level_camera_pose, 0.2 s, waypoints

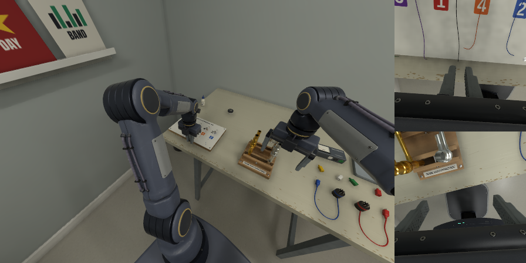R 292 401 289, 0 100 0, 73 0 -68, 110. L -39 557 511, 0 100 0, 83 0 -56, 15. Camera 1455, 0 69 72, 100 0 0
R573600322500600500573500432110 L490639378500600500583500444015

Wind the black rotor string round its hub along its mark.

L489645378500600500583500444015
